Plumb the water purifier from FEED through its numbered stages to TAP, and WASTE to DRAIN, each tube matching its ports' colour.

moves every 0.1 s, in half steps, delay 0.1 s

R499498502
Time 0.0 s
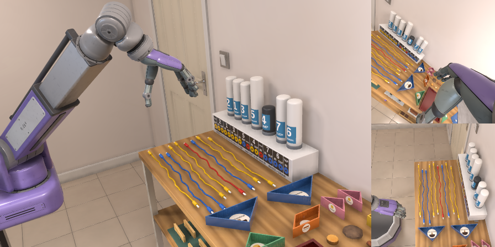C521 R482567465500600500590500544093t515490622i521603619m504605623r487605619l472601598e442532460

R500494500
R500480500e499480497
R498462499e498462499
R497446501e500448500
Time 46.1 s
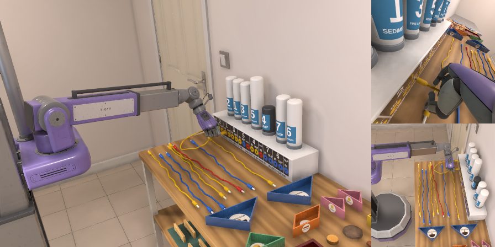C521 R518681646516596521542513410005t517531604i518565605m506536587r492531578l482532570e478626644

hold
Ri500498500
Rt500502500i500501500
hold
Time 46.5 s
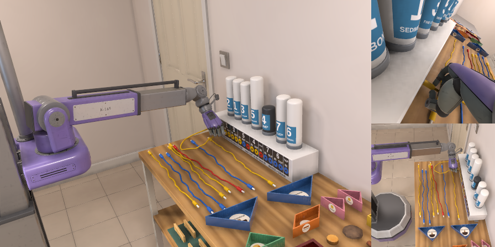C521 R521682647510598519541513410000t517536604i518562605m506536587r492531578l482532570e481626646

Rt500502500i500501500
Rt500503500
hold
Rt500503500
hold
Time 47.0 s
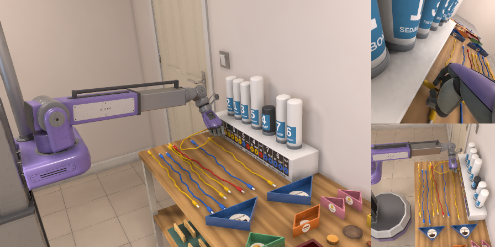C521 R521682647510598519541513410000t517538604i518563605m506536587r492531578l482532570e481626646

Rt500501500
Rt501505495i501491495m500499498r500500498l501500499
Rt502510492i503486492m500498496r500499496l502499496
R501498498t502510492m500498496
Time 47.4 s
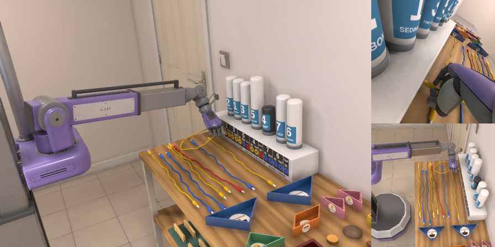C521 R521682647510598519541513410000t517540604i518562604m506536587r492531578l482532570e481626646

R506498502500502500500t502512492m500498496r500499496l502499496
R512500507501504498500t501515489i500486491m500498496r500499496l502499496
R517500511501508498500t502518487i500484490m500498496r500499496l501499496
R518502513500510500500t503520484i501482488m500499496r500499496l501499496
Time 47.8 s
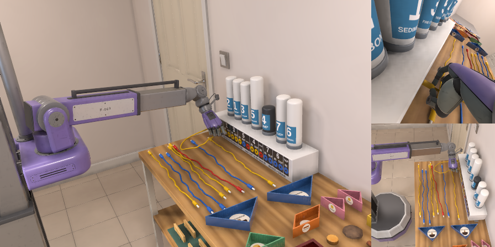C521 R521682647511598518539513409000t517539604i521559602m506533581r492530573l484531564e482626647

R518502515500512500500t505523481i503480486m501499496r500499496l501500496
R518504515500512500500t507525478i505478483m501499496r500499496
Rt507525476i506478482m500499496r500499496l500500498
Rt507525477m500499496r500499496l500500498
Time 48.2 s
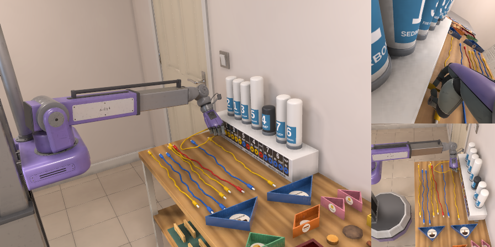C521 R523682648513598517531512406000t515540605i519559602m507532576r492529569l484530559e485626649

Rm500500497r500500496
R511502511
Ri506477482m500501498l500501499
R512502509l500501500
R506500502502492501500t506518484i504483488m500501502r499500501l500500502
R501498498500488500500t504505495i501495498m500501507r499501506l500501509
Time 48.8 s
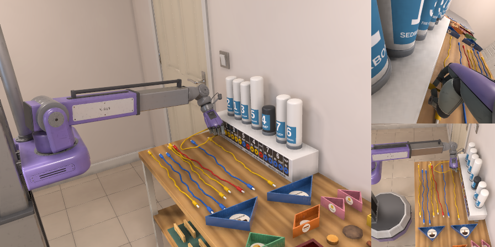C521 R523682648513598517531513406000t514541605i519559602m507532572r492528565l483531557e485626649

R497498497499488502500t503492500i499505502m499503513l499501512
R495498496t502490501i499507503r499503510
R488498493501496496500t501489502i499507503r500502507
R479496488504496489500t500494500m500501503r500501503l500501504
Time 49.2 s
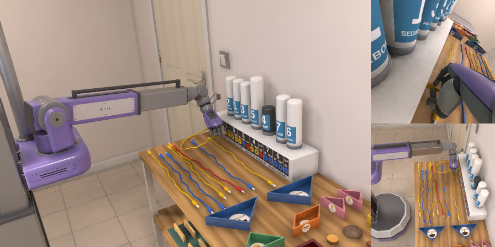C521 R522682648512598518537513408001t517533605i518564604m506535584r491530575l482531567e482626647

R471490485508494486500t500499498i499501500m500501502r500500502
R470486484507494488500i500499500m500501502r500500501
R478490490505496491500t500501499
R489494494
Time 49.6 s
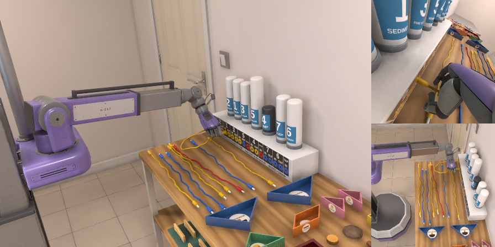C521 R517680645519596522541513410005t517530604i518565605m506536586r491531578l482532570e473625642

hold
hold
R495492496t500499500i500501500
R488484491
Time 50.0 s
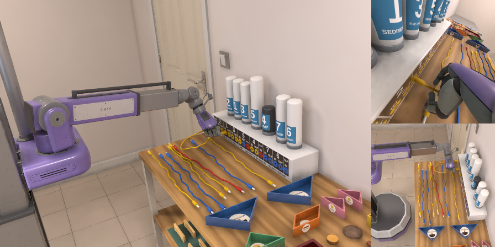C521 R517680645520595523541513410005t517530604i518565605m506536587r491531578l482532570e473625642

R486476480500504500500
R488472463500510500500
R501472436500520500500
R515476414502528501500
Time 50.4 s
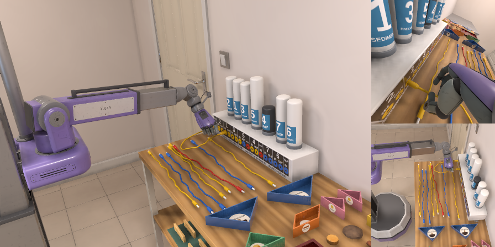C521 R515675639521595522536513408006t517529604i518566605m506536587r491531578l482532570e471621637

R535486391502538501500
R550494380502544501500
R557498372502548501500
R560498369502548501500
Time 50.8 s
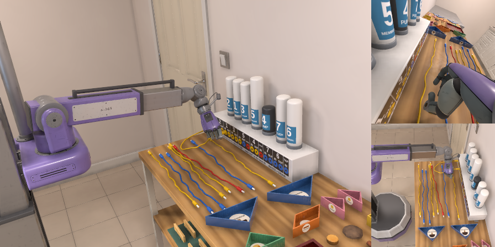C521 R523674617526595517510515402006t517529604i518566605m506536587r491531578l482532570e482619623

R560498369503548499500
R560498369503548499500
R560498371503548499500
R560498371502548501500
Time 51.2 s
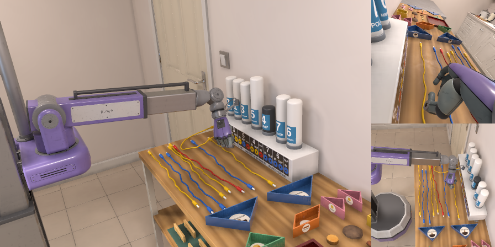C521 R535674592531595511479518404006t517529604i518566605m506536587r491531578l482532570e499619606

R559500373503548499500
R559504373501548498500
R556510376501548498500
R555518382501546498500
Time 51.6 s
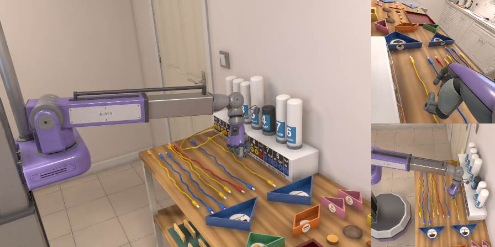C521 R545674571533594503453519414006t517529604i518566605m506536587r491531578l482532570e512619592

R548524394501540498500
R540526412501532498500
R526520437501522498500
R517512460501514498500
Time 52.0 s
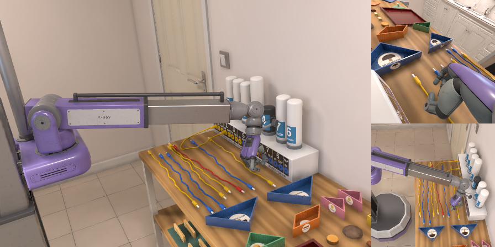C521 R555680550533594495432521429006t517529604i518566605m506536587r491531578l482532570e530624572

R507504481
hold
R498498499
hold
hold
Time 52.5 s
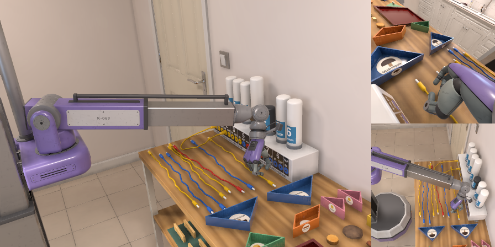C521 R556681548534594494430521431006t517529604i518566605m506536587r491531578l482532570e531625570

hold
hold
R497498501
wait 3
R502502494
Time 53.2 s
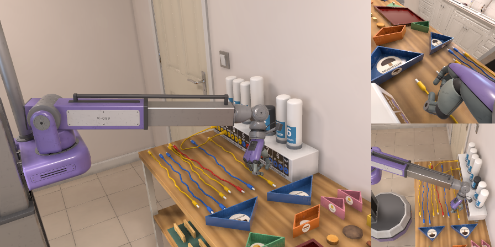C521 R556681548534594494430521431006t517529604i518566605m506536587r491531578l482532570e531625570

R508508490
R515518482
R519526477
R519530479
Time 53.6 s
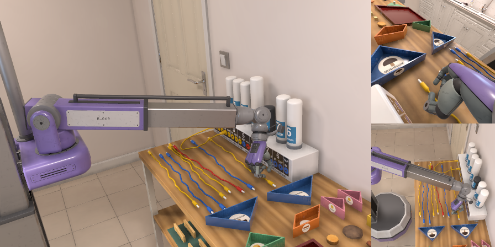C521 R559684545534594494430521431006t517529604i518566605m506536587r491531578l482532570e534628568

R512528485
R505524491
R501520496
R498514499
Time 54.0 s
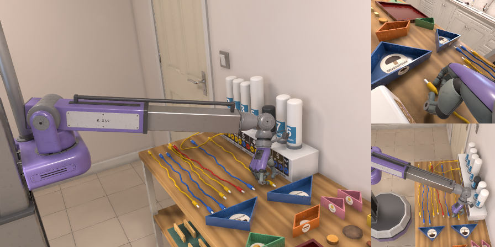C521 R561689543534594494430521431006t517529604i518566605m506536587r491531578l482532570e536631566

R498510499
hold
Ri499501501
Rt500503500i500498500
Rt500505500i500496500
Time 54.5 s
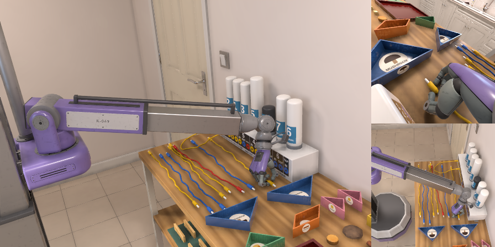C521 R561690543534594494430521431006t517529604i518564604m506536587r491531578l482532570e536633566

R499502502
Rt500504500i500496500
Rt500502498i500497499r500500499
Rt502513492i503487492m500499497r500499497l501500498
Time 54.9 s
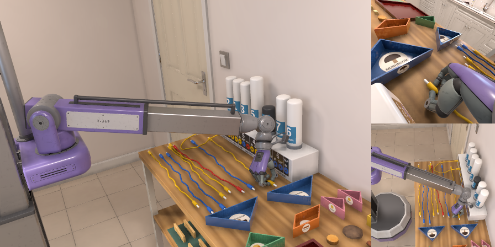C521 R561690543534594494430521431000t517534604i519560604m506536587r491531578l482532570e536634566

Rt503522485i505480484m500498496r500499496l502499496
Rt503523485i505479483m500498496r500499496
Rt503521488i504482488m500498496r500499496l502500496
Rt503517490i503487493m500498496r500499496l501500496
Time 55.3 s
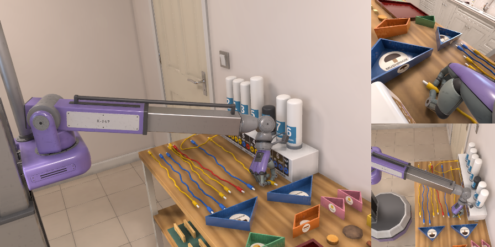C521 R561691543534594494430521431000t517536603i520557601m506534583r492530575l483531566e536634566

Rt502513493i502491496m500499496r500499496l501499496
Rt503515490i503488493m500499496r500499496l501499496
Rt503518487i503485489m500499496r500499496l501500496
Rt503520485i501482486m500499496r500499496l500500497
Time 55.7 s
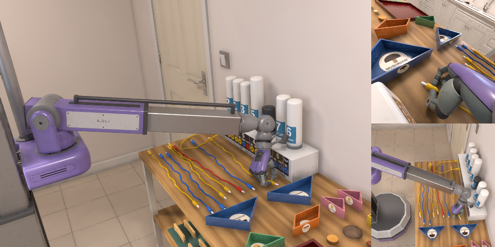C521 R561690543534594494430521431000t517536604i521558603m506533578r492529571l484530561e536633566

Rt504522483i505480485m501499496r500499496l500500498
R498498499t504525480i505479483m500499496r500500496l500500498
R498494499t504526479i505478482m500500497r500500496
R498482499m500500497
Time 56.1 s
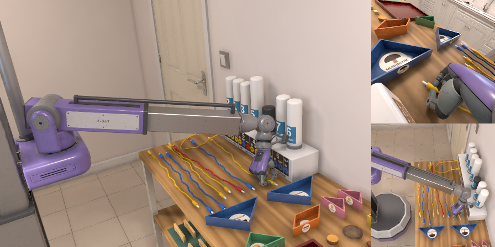C521 R561690543534594494430521431000t517537604i519557603m507531573r492528567l483531557e536633566

R498468499t504522482i505481485r500500497l500500499
R496446499498502499500t503518486i503484489m500500496r500500496l500500498
R493426497497502497500t503514489i502488492
R485404494492502493500t502512491i502490494
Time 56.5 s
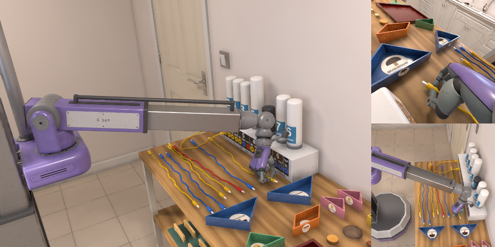C521 R561683543534594494430521432000t517537605i519557603m507532570r492528564l483531555e535626566

R476388489488502487500m500501500r500501499l501500501
R467372485481502482500
R461362483479502477500t503515489i502486491m500501501l501500502
R458358482475504476500t504517486i503484489
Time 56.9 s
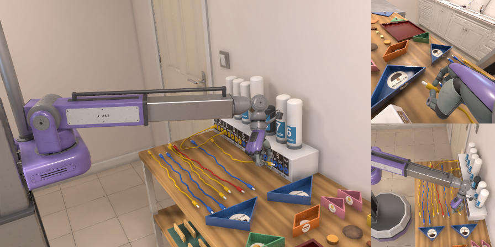C521 R556662541542590485431521431000t517537605i520558603m507532569r492529563l483531555e525608568

R458358482475504476500t504520484i504482487
R458358482475504476500t504522481i505480484r499500499
R458356482476504474500t504525479i506479483
R458358480476504474500t504526477i506478481
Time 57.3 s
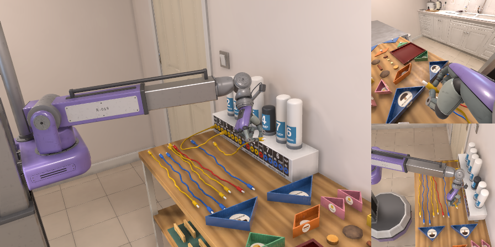C521 R549634537555578471433521429000t518537605i519557603m507532569r492529563l483531555e511590571

R458358480476504474500
R458358480476504474500
R458358482476504474500
R458358480476504474500
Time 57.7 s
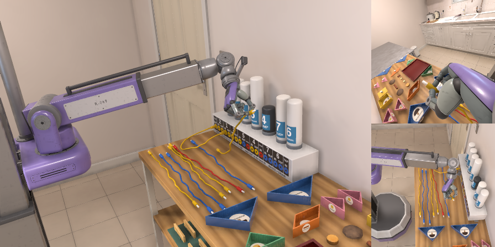C521 R542607533566563459435521427000t518537605i519557603m507532569r492528563l483531555e499574573

R458358480476504474500
R461366483476502474500
R463374490478496474500
R469398503482484478500
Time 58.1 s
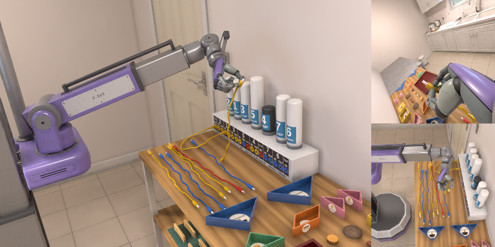C521 R535583530573547451437521425000t518537605i519557603m507532569r492528563l483531555e491564573

R474426518487472484500
R483456534493458491500
R489480547495446496500
R492494555496438499500
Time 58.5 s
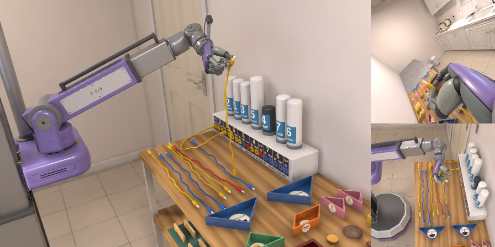C521 R531567534587534464456520413000t518537605i519557603m507532569r492528563l483531555e473557574

R491500557496434499500
R491500557498434499500
R493498557498434499500
R494498555497434501500
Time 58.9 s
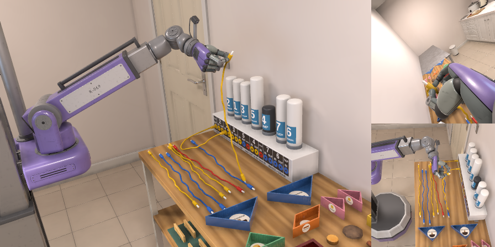C521 R530567547594534502495518402000t518537605i519557603m507532569r492528563l483531555e458558569

R494500555496434500500
R493500557498434499500
R493500557498434499500t503525475i505478482
R496498556499434497500
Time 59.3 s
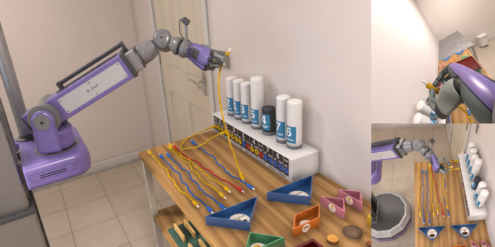C521 R528567559585534539536516408000t518537605i519557603m507532569r492528563l483531555e451559562

R496498556499434497500
R496498556499434497500
R496500556498434499500
R496500556499434497500
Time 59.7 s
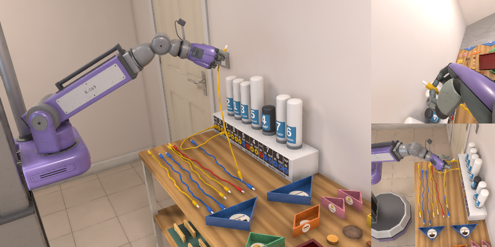C521 R527567570566534567567515427000t518537605i519557603m507532569r492528563l483531555e451560556

R497498559499432497500
R497496559499432497500
R497498559499432497500
R496500556501434498500
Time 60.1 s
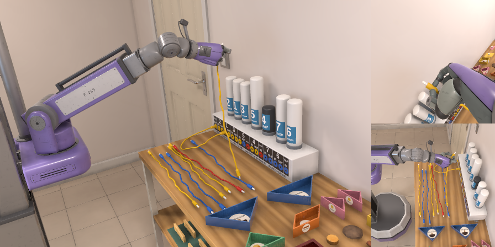C521 R525567583528534590593513466000t518537605i519557603m507532570r492528563l483531555e462559548

R496500556501434498500
R493510557499440497500
R488526560494450498500
R479552562488466498500
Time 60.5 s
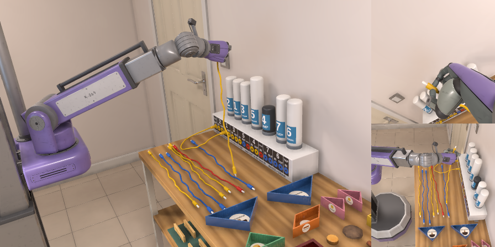C521 R522568595492535593599511505000t517537605i519557603m507532570r492528563l483531555e476560548

R470580563482482497500
R463602563477496498500t504524478i504480485l500500501
R457618563474504496500t504525477i504479484
R455622562472508496500t504525476i505478483
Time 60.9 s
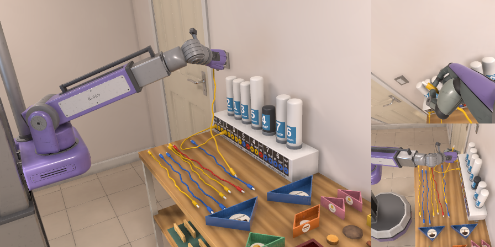C521 R516585607483546587598511514000t518537605i519557603m507532570r492528563l483531556e472570559

R455626562471510498500t504525475
R457624563470514499500i505478482
R461620562470518499500
R468612561471526502500
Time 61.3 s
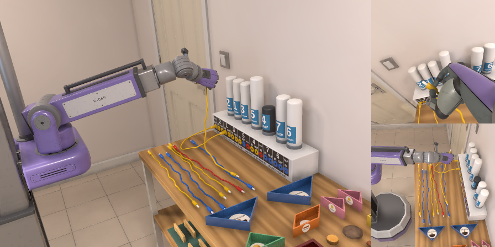C521 R509609619490561578599511504000t518537605i519557603m507532570r492528563l483531556e460584574

R481604561473534505500
R486598559471544508500
R483594558472550511500
R480592554474552512500
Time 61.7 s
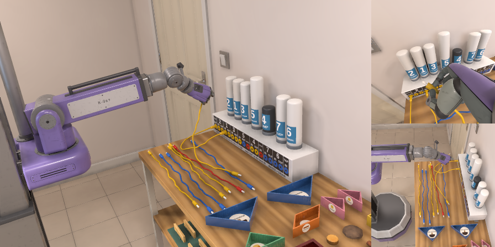C521 R505630630504574567597514479000t518537605i519557603m507532570r492528563l483531556e451594593

R482590553476554512500
R488588553477554515500
R490588554478556518500
R490590556481554521500
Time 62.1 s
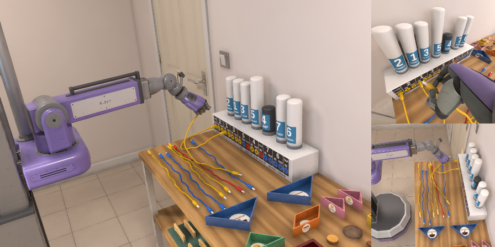C521 R502648640517584551582516445000t518537605i519557603m507532570r492528563l483531556e449604616

R490592556483554523500
R492588555487550523500
R500584551490546522500
R511574545493536519500
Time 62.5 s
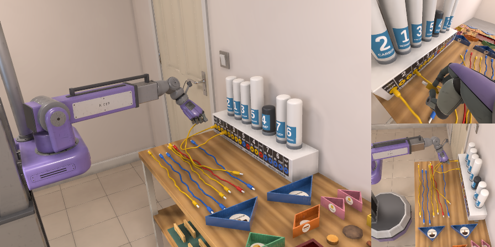C521 R501664649520591537559519422000t518537605i519557603m507532570r492528563l483531556e453612634

R524562539496526516500
R534550530498514510500
R538538523t504524478i505480486
R533526515t503520482i503484490
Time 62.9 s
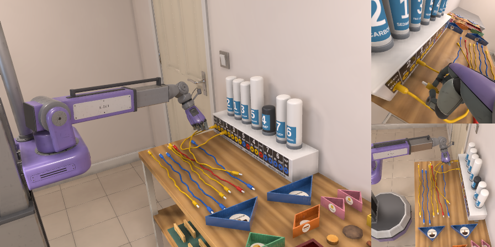C521 R505678658517594530541521411000t518537605i519557603m507532570r492528563l483531556e465623650

R524516509500500500500t502516485i502488493m500499499r500500498l501500499
R514506503t502513488i502491496
Ri501491495l501500500
Ri500489494l501500502
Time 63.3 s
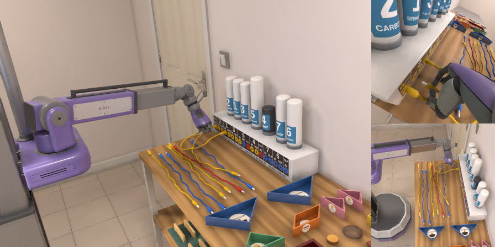C521 R510682660517594529541521411000t518538604i521559605m507532569r492528563l483531555e468625652

Rt501511490i500488492m500501501r500501500
R499498497
Rt500509497i503488491
Rt501512496i503486490
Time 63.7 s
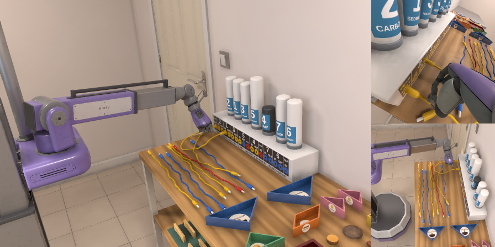C521 R510682660517594529541521411000t519543598i520554602m507532569r492529564l483531556e469625652

Rt502515493i504484487
R501498496t502518489i504483485
Rt503520485i505481482
Rt504522482i506479479
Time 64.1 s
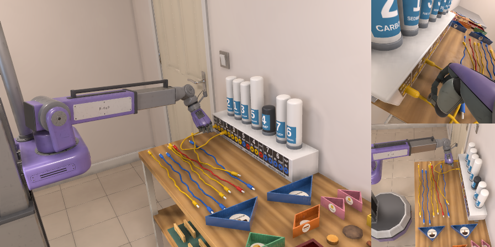C521 R510682660517594529541521411000t518544600i520553602m507532570r492529564l483531556e469625652

R499498497t504517486i505482483m500499498r500499497l500500498
R499496497t503515489i504485486r500499498
R495490496t502507495i503492492m500500502r500500502l500500502
R489482494t500493501i500506500m500502511r499501511l500500509
R480472490500496500500t500484504i499516503m500502512r499501510l500501515
